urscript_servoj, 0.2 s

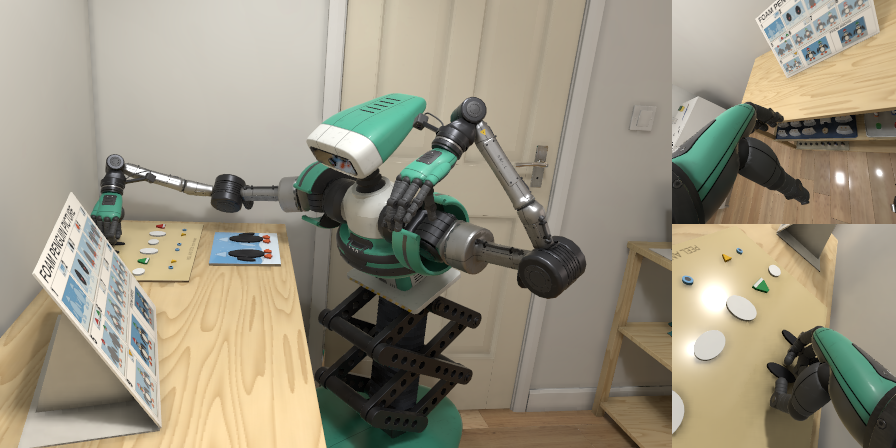R joints 94 54 -33 41 88 -100 -75, 626 -501 11, 0 1 -100, 51 86 0, 10, tips 18 29 107, 17 65 108, 6 43 74, -10 40 66, -21 39 59. L joints 158 90 -66 125 110 -115 40, 339 330 273, 1 0 -100, -100 1 -1, 96, tips 15 12 123, 21 -106 124, 4 -106 125, -13 -107 122, -28 -104 102. Torso joints 66. Base. Camera 1089 1017 561, -61 -74 -29, -78 62 7
servoj([1.6352, 0.9383, -0.5724, 0.7196, 1.5319, -1.7368, -1.3114]) # right
rq_move(228) # right
set_thumb([0.018, 0.029, 0.107]) # right
set_index([0.017, 0.065, 0.108]) # right
set_middle([0.006, 0.043, 0.074]) # right
set_ring([-0.010, 0.040, 0.066]) # right
set_little([-0.021, 0.039, 0.059]) # right
servoj([2.7613, 1.5647, -1.1440, 2.1855, 1.9197, -2.0132, 0.6971]) # left
rq_move(0) # left
set_thumb([0.015, 0.012, 0.123]) # left
set_index([0.021, -0.106, 0.124]) # left
set_middle([0.004, -0.106, 0.125]) # left
set_ring([-0.013, -0.107, 0.122]) # left
set_little([-0.028, -0.104, 0.102]) # left
set_torso([0.066])
set_base([0.000, 0.000, 0.0000])

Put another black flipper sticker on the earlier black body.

servoj([1.6193, 0.9381, -0.5690, 0.7241, 1.5350, -1.7267, -1.3147]) # right
rq_move(227) # right
set_base([0.000, 0.000, 0.0001])
